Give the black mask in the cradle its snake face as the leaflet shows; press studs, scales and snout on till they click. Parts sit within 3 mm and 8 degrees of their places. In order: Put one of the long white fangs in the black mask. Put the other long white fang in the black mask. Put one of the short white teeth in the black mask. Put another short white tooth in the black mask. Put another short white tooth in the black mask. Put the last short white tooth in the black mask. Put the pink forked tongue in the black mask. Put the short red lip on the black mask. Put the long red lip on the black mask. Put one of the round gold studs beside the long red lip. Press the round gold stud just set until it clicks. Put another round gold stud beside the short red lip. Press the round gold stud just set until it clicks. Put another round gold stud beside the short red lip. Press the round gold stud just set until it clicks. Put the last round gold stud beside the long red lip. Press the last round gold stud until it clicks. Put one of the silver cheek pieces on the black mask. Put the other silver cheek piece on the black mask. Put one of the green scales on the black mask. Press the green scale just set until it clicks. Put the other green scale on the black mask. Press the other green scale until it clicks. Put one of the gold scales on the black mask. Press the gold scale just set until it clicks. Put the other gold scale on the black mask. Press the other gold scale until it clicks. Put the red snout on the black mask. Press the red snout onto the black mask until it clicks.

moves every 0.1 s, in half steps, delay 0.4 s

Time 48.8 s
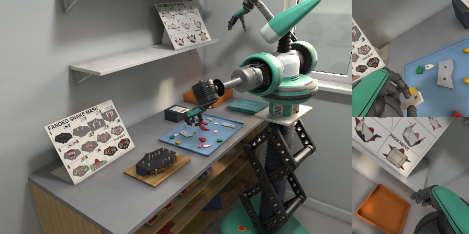C523 R604562766500600500421500562096t515488623i521606624m504606625r487607622l472604602e677575732 L521678627500600499597500474005t518467606i518440608m506455563r490457556l478458551e532597542

L440500416500462502500
L441500420500462502500
L442500423498462501500
L442500423498462500500
L442500423500460500500e510500492
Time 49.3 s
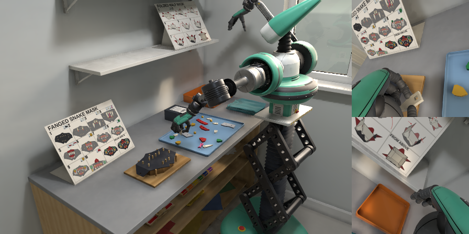C523 R604562766500600500421500562096t515488623i521606624m504606625r487607622l472604602e677575732 L504677604500600499600500509005t518467606i518440608m506455563r489457556l478458551e542593530

L444500425500460502500e505504497
L443500427498462501500e500504502
L441498426500462502500t500495498i501506497e497500505
L443500429500462502500e492502508
L446504432500464502500
